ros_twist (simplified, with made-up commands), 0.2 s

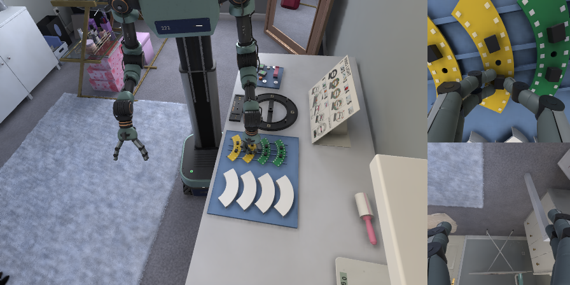R 471 -290 137, 55 0 -83, 0 100 0, 126, tips 0 -75 146, 12 74 147, -12 74 147. L 375 281 34, 0 0 -100, 38 93 0, 9, tips 0 14 145, 12 -11 146, -12 -12 146. Base. Camera 1205 204 1121, -63 -8 -77, -3 100 -8

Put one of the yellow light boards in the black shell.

right_twist: {linear: {x: 0.000, y: 0.000, z: 0.000}, angular: {x: 0.00, y: 0.00, z: 0.00}}
right_gripper: {position: 0.126}
right_thumb: {thumb_x: 0.000, thumb_y: 0.000, thumb_z: 0.000}
right_index: {index_x: 0.000, index_y: 0.000, index_z: 0.000}
right_middle: {middle_x: 0.000, middle_y: 0.000, middle_z: 0.000}
left_twist: {linear: {x: -0.003, y: 0.001, z: 0.046}, angular: {x: 0.00, y: 0.00, z: 0.00}}
left_gripper: {position: 0.000}
left_thumb: {thumb_x: 0.000, thumb_y: 0.000, thumb_z: 0.000}
left_index: {index_x: 0.000, index_y: 0.000, index_z: 0.000}
left_middle: {middle_x: 0.000, middle_y: 0.000, middle_z: 0.000}
cmd_vel: {linear: {x: 0.000, y: 0.000}, angular: {z: 0.00}}
